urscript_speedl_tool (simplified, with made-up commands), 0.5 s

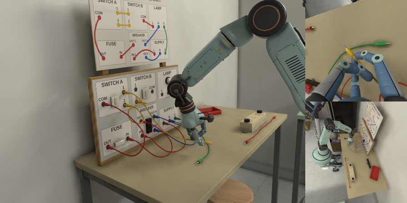R 173 371 887, 35 93 10, -91 36 -18, 12, tips 0 28 100, 8 0 142, -7 -1 141. Base. Camera 425, -1 21 98, 100 6 0

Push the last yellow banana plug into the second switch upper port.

speedl(in_tool([-0.030, 0.008, -0.130, -0.19, -0.48, -0.87]), a=5)
rq_move(235)
set_thumb([0.000, 0.000, 0.000])
set_index([0.000, 0.000, 0.000])
set_middle([0.000, 0.000, 0.000])
set_base([0.000, 0.000, 0.000])
